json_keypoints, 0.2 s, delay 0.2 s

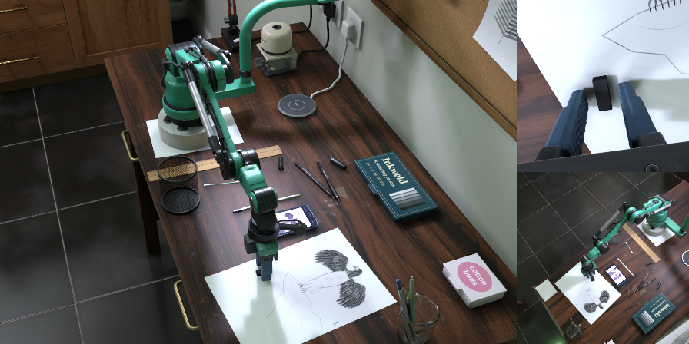R 474 15 17, 0 1 -100, 100 -9 0, 27. Camera 1250 -278 998, -70 26 -66, 34 94 0
{"arm": {"points": [473.7, 14.8, 136.7, 450.6, 17.5, 16.6, 497.1, 13.4, 16.7]}}

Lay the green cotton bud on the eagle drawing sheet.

{"arm": {"points": [434.6, 23.7, 163.0, 409.9, 24.4, 43.3, 456.3, 18.2, 42.8]}}
